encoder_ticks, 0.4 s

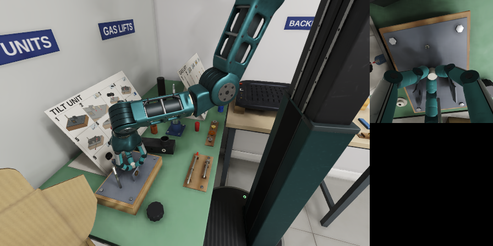R joints -31 14 75 -40 -82 -99, 453 142 73, 0 0 -100, -68 73 0, 13, tips 0 -14 152, 14 8 152, -12 7 152. Torso joints 811. Base. Camera 197 517 529, 14 -81 -57, -99 -16 -1
1695,2209,2900,1597,1119,925,13,0,-14,152,14,8,152,-12,7,152,811,0,0,2048

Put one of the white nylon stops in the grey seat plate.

1696,2212,2878,1595,1135,938,0,0,-7,149,4,1,147,-1,2,146,811,0,0,2048
